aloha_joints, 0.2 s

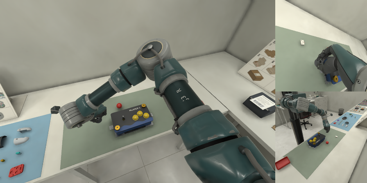R joints 97 7 -118 102 -117 86 -47, 504 52 77, -1 0 -100, 85 -53 -1, 7, tips 15 34 124, 24 56 126, 6 57 125, -10 42 56, -22 42 51. Torso joints 691. Base. Head -20 46. Camera 130 -29 612, 65 -24 -72, -34 -94 0
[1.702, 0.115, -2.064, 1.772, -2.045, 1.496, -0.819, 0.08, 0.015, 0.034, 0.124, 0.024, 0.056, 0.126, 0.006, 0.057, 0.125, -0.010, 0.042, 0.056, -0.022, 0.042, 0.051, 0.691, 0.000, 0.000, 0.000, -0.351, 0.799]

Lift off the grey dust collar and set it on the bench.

[1.633, -0.011, -2.060, 1.602, -2.048, 1.481, -0.841, 0.00, 0.017, 0.048, 0.119, 0.022, 0.048, 0.123, 0.006, 0.052, 0.122, -0.010, 0.043, 0.055, -0.022, 0.042, 0.051, 0.691, 0.000, 0.000, 0.000, -0.352, 0.799]
